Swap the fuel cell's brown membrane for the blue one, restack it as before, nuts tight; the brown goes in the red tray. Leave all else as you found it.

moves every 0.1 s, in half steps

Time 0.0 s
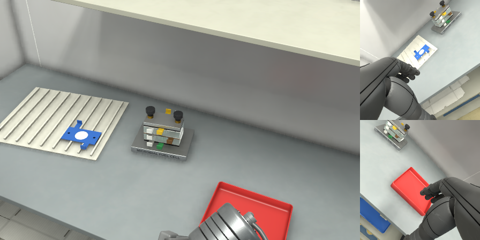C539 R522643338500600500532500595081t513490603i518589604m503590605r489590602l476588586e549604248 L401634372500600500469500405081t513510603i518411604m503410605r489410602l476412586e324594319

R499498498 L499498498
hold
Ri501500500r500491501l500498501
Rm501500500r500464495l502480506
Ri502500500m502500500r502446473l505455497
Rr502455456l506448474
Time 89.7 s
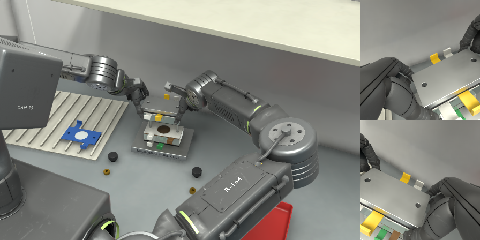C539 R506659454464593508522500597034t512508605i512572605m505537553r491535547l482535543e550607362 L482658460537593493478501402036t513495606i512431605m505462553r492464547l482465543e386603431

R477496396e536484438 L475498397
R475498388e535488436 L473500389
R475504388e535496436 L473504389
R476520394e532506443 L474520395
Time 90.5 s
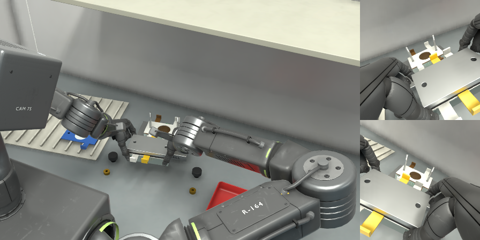C539 R499670424464593508522500597034t511508605i512572605m505537553r491535547l482535543e560609345 L475670430537593493478501402036t513495606i512431605m505462553r492464547l482465543e384605431

R494604473e508562507 L492604474
R494594482e503560512 L493596483
R496580486e500552512 L493580488
R497558490e499536510 L496560493t500464494
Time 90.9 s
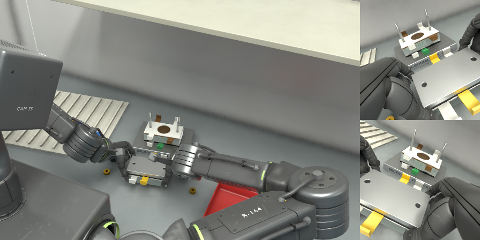C539 R498686422464593508522501597034t511508605i512572605m505537553r491535547l482535543e561619346 L474686427537593492478501402036t513495606i512431605m505462553r492464547l482465543e388615434

R499540494500500500500 L498540497
L497522499
R499508498
hold
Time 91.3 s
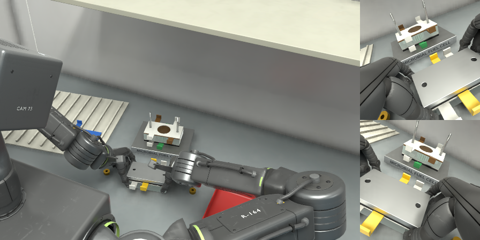C539 R498690421464593507522501598034t511508605i512572605m505537553r491535547l482535543e561622347 L474690427537593492478501402036t513495606i512431605m505462553r492464547l482465543e389619434

hold
hold
R500500500t502521497i502479497 L500506500t499482499i502520497
Rt500501500i500499500 Lt500499500i500501500
Rt500499500i500501500 Lt500501500i500499500
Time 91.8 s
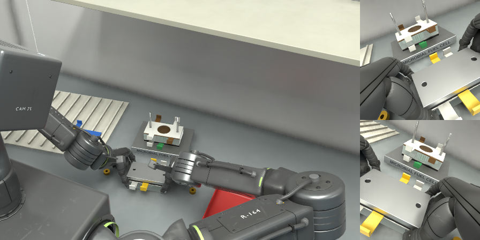C539 R498690421464593508522501598036t511506605i512573605m505537553r491535547l482535543e561622347 L474690427537593492478501402038t513497606i512430605m505462553r492464547l482465543e389619434

Rt500499500i500502500 Lt500501500i500498500
Rt500499500i500502500 Lt499501501i500498500
Rt500498500i500502500 Lt500502500i500498500
Rt501491499i500508500m500499503r500499502l500499501 Lt500502500i500497500
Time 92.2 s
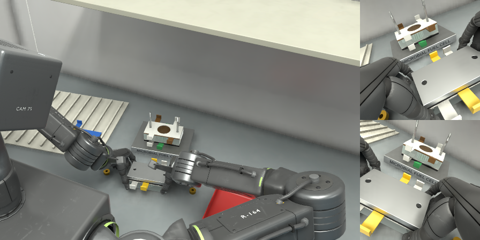C539 R498690421464593508522501597040t511504605i512575605m505537553r491535547l482535543e561622347 L474691427537593492478500402042t513500606i512427605m505462553r492464547l482465543e390620434

R498496497i500509500m500500505r500499505l500498505 L497496499t500501500
R501482497t501494500i500506500m500500506 L496482500t500502500i500498500m500500501r500500501l500500501
R504464495t500499500i501500500m500500505l500499502 L493464500t500503499i501493500m500501504r500501503l500501503
R509444495t500501501i500497500m500500505r500500502l501500501 L490444499m500501506e483456494
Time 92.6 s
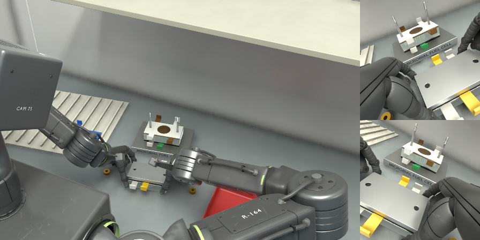C539 R499687421464593508522501597050t512497604i513582606m505537559r491534552l482533547e561621346 L473688427537593492478500402047t513502606i512422605m505463555r492465548l482466544e388618434

R510428494i500498500r500500502l501500501 L487428498500502500500r500503503
R512416497l501499502 L487414501m500500504r500502503l501501503
R514412504r500500502l500500501e502446476 L488408507t500500499m500500503r500502503
R515424526l500500501e494454497 L494418526t500499500m500500503r500500502l501501503
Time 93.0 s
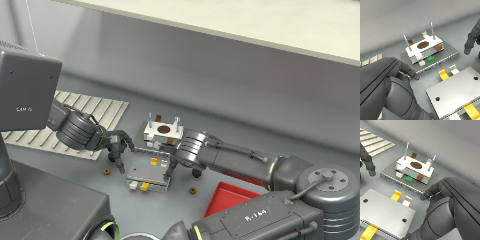C539 R501673421464593508522500597049t512497605i512581606m505537562r491534554l482532549e562614342 L472674428537593492478500403049t513503605i513419605m505463561r492467552l482467548e384609432

R517444550l500500501e488464516 L500438548r500500502
R521468576r500500501l500500501e477474543 L511462575
R523486595e471482558 L518482596r500500502l500500501
R523494609e467492567 L523492609l500500501
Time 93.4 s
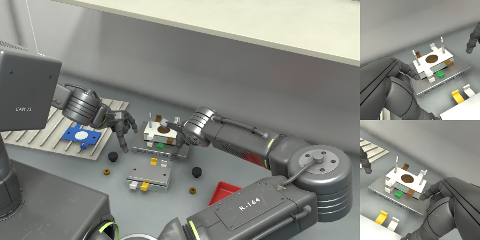C539 R505668434464593507522501598049t512497605i512581606m505537562r491534555l482532550e559608347 L474668441536593491477500403048t513502605i513419605m505463562r492467554l482467549e380604430

R524498613e463500572 L525498615l500500501
R525498615e460510574 L524498618r500499501
R524500611e457516573 L525498615
R521500592e462520561 L521498596
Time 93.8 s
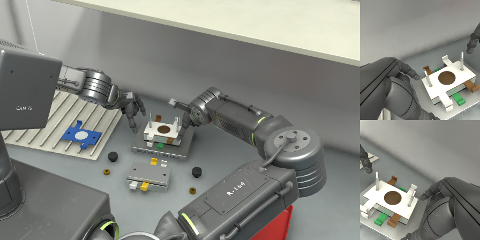C539 R509668453463593507522501598048t512497605i512581606m505537562r491534556l482532550e553609359 L478667460536593491477499403048t513502605i513419605m505463562r492466555l482467550e383605431

R516500567e470520547 L516500572
R509500539e480514530 L508500542
R503498517503502501500
hold
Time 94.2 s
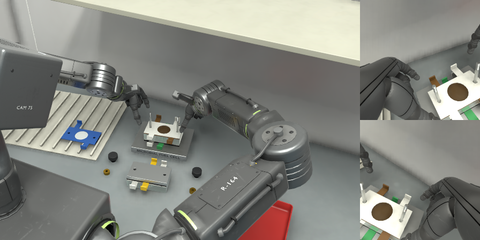C539 R511668460463593508522501597048t512497605i512581606m505537562r491534556l482532550e549611365 L480667468537593491477500403048t513502605i513419605m505463562r492466555l482467550e386607432

hold
hold
R496518500 L503518498500498500500
R491538501502498499500 L508538498
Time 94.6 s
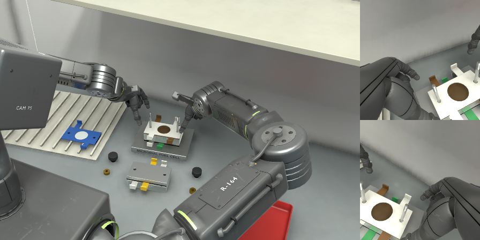C539 R511669461463593508523500597048t512497605i512581606m505537562r491534556l482532550e549611365 L480669468537593492478500402048t513502605i513419605m505463562r492466555l482467550e387607432

R488558503 L513558495
R485566502502498499500 L516568495500498500500e530534508
R485562502 L515562494e527536507
R486548499 L511548496e524526505
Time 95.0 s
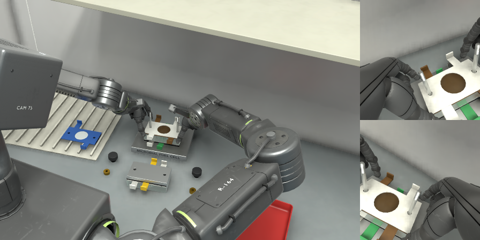C539 R509680461463593508522500598048t512497605i512581606m505537562r491534556l482532550e548616368 L483680467536593492479500402048t513502605i513419605m505463562r492466555l482467550e391613433

R488528500 L507528496
hold
hold
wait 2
Rt500504500i500496500 Lt500497499i500506500
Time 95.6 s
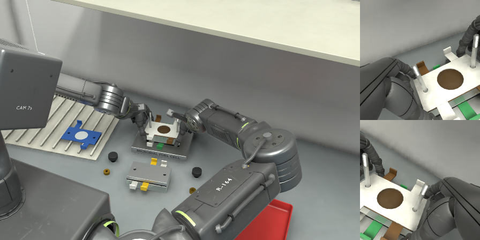C539 R508682462464593508522500598048t512498605i512580606m505537562r491534556l482532550e547618369 L483682467537593492479500402048t513502605i513419605m505463562r492466555l482467550e392615434

hold
Ri500496500 Lt500497500
Rt500503500i500496500 Lt500495500i500505500
Rt500503500 Lt500494500i500506500
Ri500496500 Lt500496500
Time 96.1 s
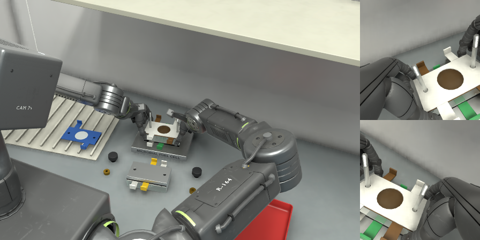C539 R508682462464593508522500598040t512503605i512574606m505537562r491534556l482532550e547618369 L483682467537593492479500402038t513496604i513427605m505463562r492466555l482467550e392615434

Rt500502500i500496500 Lt500499500i500501500
Rt500502500 Lt500487500i501514499m500500499r500500499l500500499
Rt500502500i500501500 Lt502471496i503529495m500500497r500500497l500500498
Rt500498500i501500500 Lt503460491i504539489
Rt501513500i501485499m500500499r500500499l500501499 Lm500500497l501500498
Rt502528496i503470495m500500497r500500497l501500498 Lt503460489i504540487m500500497r500500498l501499498
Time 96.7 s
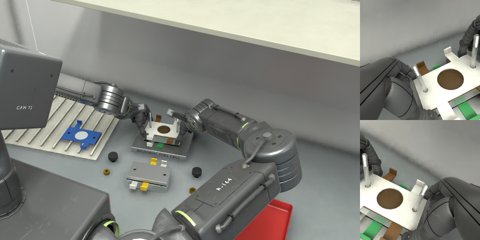C539 R508682462464593508522500598036t512505605i513571605m505537562r491534555l482533549e547618369 L483682467537593492479500402034t513493605i513429605m505463559r492466553l482467548e392615434

Rt503539491i504461489 Lr500500498
Rm500500497l501501498 Lm500500497r500500498l500500498
Rt503539490i504461488m500500497r500500498l501500498 Lr499500498l500500498
Rr500500498
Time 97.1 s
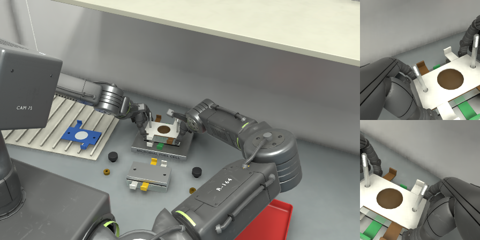C539 R507682462464593508522500598034t512507605i511571605m505537558r492534552l483533547e547618369 L483682467537593492479500402034t513493605i514429605m505463556r492466550l482467545e392615434

Rm500500497r500500498l500500498 Lm500500498r500500498l500500498
Rr500500498l500500498
hold
Rm500500498r500500498l500500498 Lt504461489m500499499r500499499l500499499
R501498497
R501494497 L501494497
R501490497m500501498r500501498l500501499 L501490497
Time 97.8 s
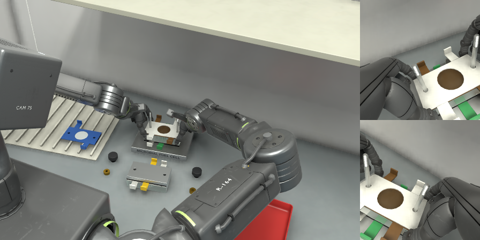C539 R507682462464593508521500598034t512507605i511571605m505537554r492534549l482533544e547618369 L483682467537593492479500402034t513493605i514429605m505462553r492465548l482466543e392615434

R501488497 L501486497m500500499r499499499l500499499
R501486497 L498484497
hold
hold
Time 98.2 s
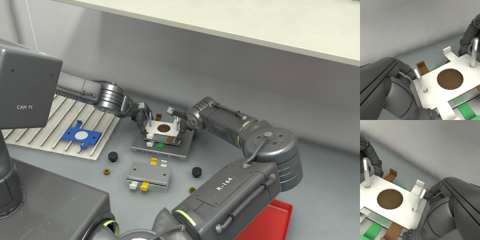C539 R507681462464593508521499598035t512507605i511571605m505538552r492535547l482534543e547617369 L483681467537593492479500402034t513493605i514429605m505462552r491465547l482465542e392614434

Rt502539490r500501500l500501500
L499494498
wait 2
R500484496 L499480498
R500470496e497482499 L499464498
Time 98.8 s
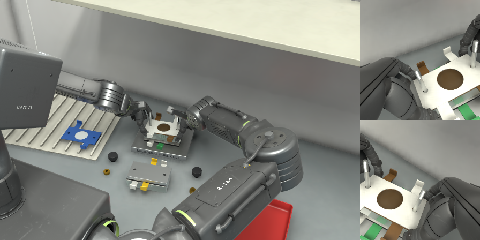C539 R508680462464593508521500598035t511507605i511571605m505538552r492536547l482535543e547617369 L483680467537593492479500402035t513493605i514429605m505462552r491465547l482465542e392614434

R500460496 L498454497
R500458496 L498452497
R498458497 L498454497
R499456498 L498450497
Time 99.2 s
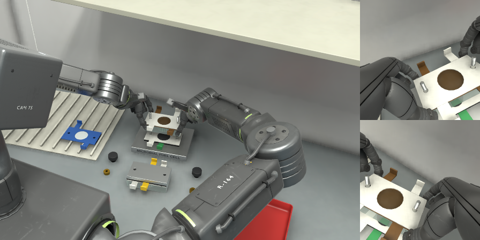C539 R508673462464593509522499598035t511507605i511571605m505538552r492536547l482535543e547613368 L483673467537593492479500402034t513493605i514429605m505462552r491465547l482465542e391610433

R501456497 L498452497
R500458496 L498454497
R500470496 L499466498e502482496
L499476498
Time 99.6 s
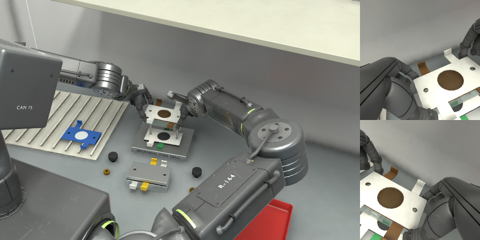C539 R507668462464593508522500598035t511507605i512571605m505538552r492536547l482535543e548611367 L483666467537593492479500402035t513493605i514429605m505462552r491465547l482465542e390607432

hold
hold
R499498498 Lt505461489r500499500
hold
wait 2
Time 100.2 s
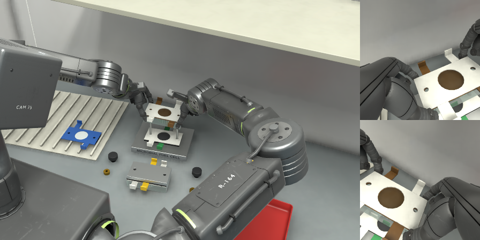C539 R507667462464593508522500598035t511507605i512571605m505538552r492536547l482535543e547610367 L483665467537593492479500402035t514493605i514429605m505462552r491464547l482465542e390605432

hold
hold
R500498496
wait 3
Rt500520497i503479497
Rt500499500i500499500
Ri500501500
Rt500499500i499501500
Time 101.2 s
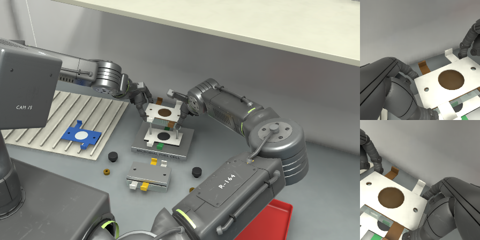C539 R507667461464593508522500598038t512505605i512573605m505538552r492536547l482535543e548610367 L483665467537593492479500402035t514493605i514429605m505462552r491464547l482465542e390606432

Rt500499500i500501500
R499496498t500498500i500502500
R502486496t500494499i500506500m500499504r500500501l500499503
R504472495t501496500i501506500m500498506r500499505
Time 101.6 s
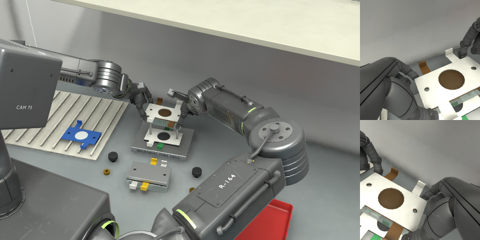C539 R508666461464593508521500598043t511501605i512577605m505537554r492535548l482534544e548610366 L483666467536593492479500402035t514493605i514429605m505462552r491464547l482465542e390606432

R509460495t501498500i501502500m500499507l501498505
R509452495t501501500i501498500m500500505r500499503l500500503
R509452495m500500504r500500502l500500502
R506458494r500500502l500500501
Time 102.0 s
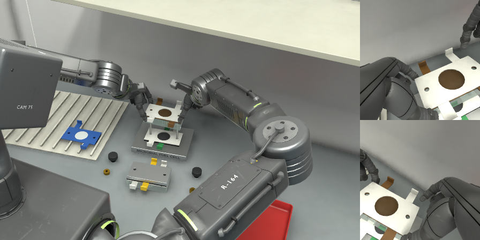C539 R509659461464593508522500598043t513501605i513577605m505536561r492534552l482534548e548608365 L483666467536593492479500402035t514493605i513429605m505462552r491464547l482465542e390606432

R504472495m500500502l500500501
Rr500500502l500500501
Rl500500501
Rr500499502l501499501
Rl501499501 L498494497
hold
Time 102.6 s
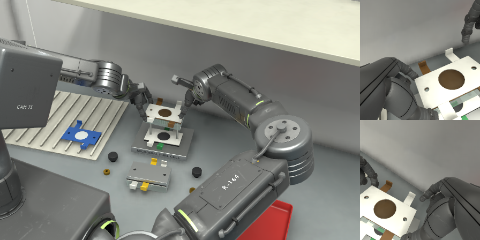C539 R510656461464593508522500598042t513502604i513577605m505537562r492533556l482533550e549607364 L483666467536593492479500402035t514493605i513429605m505462552r491464547l482465542e390606432

R497498499501500502500t500505500i500494500
R498498504500502504500t500511500i500489500e493502508
R498498513501506509500t500511500i500488500e491504512
R498498520501508513500t500510500i500488500
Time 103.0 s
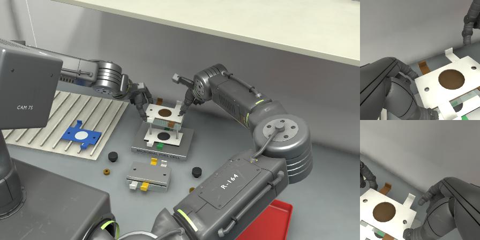C539 R510656463461591509523500597027t513511605i513566605m505537562r492533556l482533550e548607365 L483666467536593492479500402035t514493605i513429605m505462552r491464547l482465542e390606432

R496498525501510518500t500509500i500488500
R497498527502512520500t500509500i500488500
R498498529503512521500t500509500i500494500
R496496530503514521500t500504500
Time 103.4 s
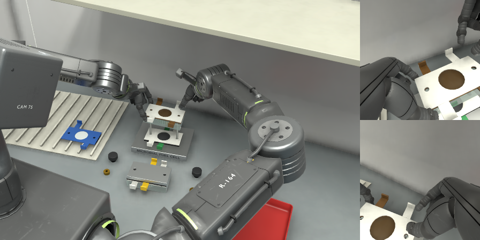C539 R509656468451586513529503596012t513521605i513555606m505537562r492533556l482533550e547610367 L483666467536593492479500402035t514493605i513429605m505462552r491464547l482465542e390606432

R495498528503512521500t501509498i502489497m500500499r500500499l500500499
R495498528500512521500t500501500i500498500m501500500l500500501
R498498524501512518500t500503499i500497499m501500500l500500501
R497498518502510515500t501515495i502487495m500500499r500501499l500500499
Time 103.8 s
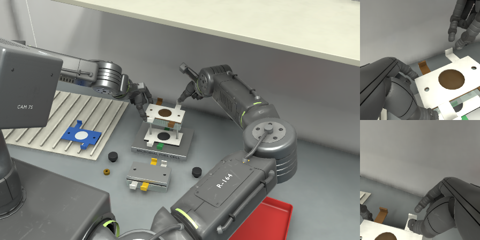C539 R509656473442580517535506593006t513525604i513550605m506537562r492533555l482533550e545613370 L483666467536593492479500402035t514493605i513429605m505462552r491464547l482465542e390606432

R497498511t500500501i500502500m499500500r500500501l500501500
Rt500505499i500495499r499500500l500500499
Rt499494502i498509503m500500501r500500501l500500501
Ri499506502
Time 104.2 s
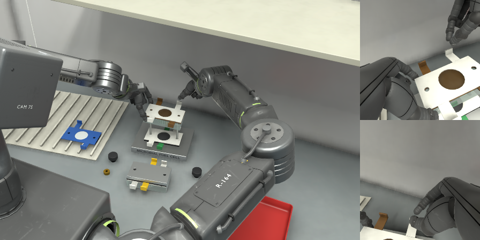C539 R508656474440578518537506593000t513529603i513548604m505537562r492534555l482533550e544614371 L483666467536593492479500402035t514493605i513429605m505462552r491464547l482465542e390606432

hold
Rt500498501
R498500497
R497510499
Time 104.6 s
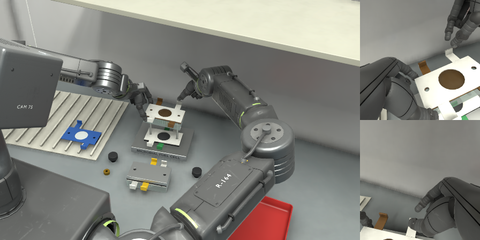C539 R508656474441578518537506593006t513526604i513552606m505537562r492534556l482533550e544614371 L483666467536593492479500402035t514493605i513429605m505462552r491464547l482465542e390606432

R496524500499500498500
R494530501
R493530500
R492520498
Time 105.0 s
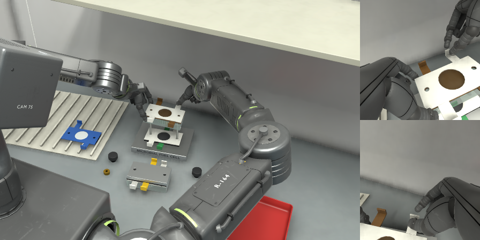C539 R508661475441579518537507593006t513526605i513552606m505537562r492534556l482533550e544617372 L483666467536593492479500402035t514493605i513429605m505462552r491464547l482465542e390606432

hold
hold
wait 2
Rt500506500i500495500
hold
